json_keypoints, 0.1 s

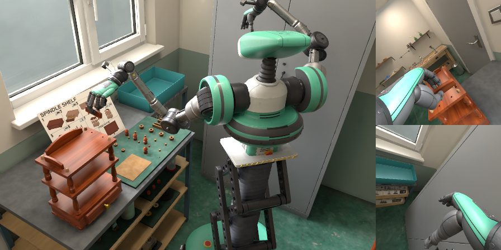R 556 -169 570, 0 0 -100, 100 0 0, 96, tips 15 -12 123, 21 106 124, 4 106 125, -13 107 122, -28 104 102. L 182 658 405, -17 30 -94, 57 -75 -34, 6, tips 17 -41 121, 23 -62 123, 4 -61 123, -10 -40 66, -22 -39 59. Base. Camera -981 619 1112, 79 -24 -57, -27 -96 3
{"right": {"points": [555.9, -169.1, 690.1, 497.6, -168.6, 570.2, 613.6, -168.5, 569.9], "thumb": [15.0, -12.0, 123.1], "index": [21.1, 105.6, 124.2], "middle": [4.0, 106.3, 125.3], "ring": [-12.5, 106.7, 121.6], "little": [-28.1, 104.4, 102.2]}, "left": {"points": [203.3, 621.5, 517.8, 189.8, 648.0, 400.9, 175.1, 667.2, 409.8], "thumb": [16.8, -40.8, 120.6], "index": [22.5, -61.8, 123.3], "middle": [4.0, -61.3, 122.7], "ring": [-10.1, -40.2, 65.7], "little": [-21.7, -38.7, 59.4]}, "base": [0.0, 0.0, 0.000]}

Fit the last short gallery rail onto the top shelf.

{"right": {"points": [556.0, -169.2, 690.4, 497.7, -168.8, 570.6, 613.7, -168.6, 570.3]}, "left": {"points": [171.2, 630.6, 514.5, 159.2, 648.1, 396.0, 146.7, 663.0, 401.1], "thumb": [17.5, -48.5, 117.5], "index": [21.6, -58.0, 121.7], "middle": [4.4, -58.3, 121.3], "ring": [-10.2, -40.3, 65.8], "little": [-21.4, -38.7, 59.4]}}
